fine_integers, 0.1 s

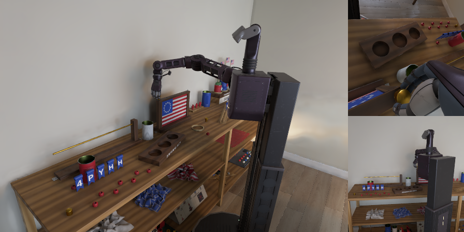R 562 -319 268, 1 -42 -91, -1 91 -42, 25, tips 12 20 104, 17 57 105, 3 58 105, -11 55 102, -23 57 92. Base. Camera 230 1104 701, 15 -92 -37, -99 -17 3
56237,-31940,26795,-256,30627,-6722,2518,1236,1973,10433,1739,5743,10528,327,5759,10512,-1065,5485,10244,-2324,5687,9172,0,0,0

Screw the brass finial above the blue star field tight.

56400,-31956,26808,6672,30878,-6858,795,1443,4120,9731,1696,4817,10226,327,5275,10356,-1066,5454,10243,-2314,5658,9170,7,18,0
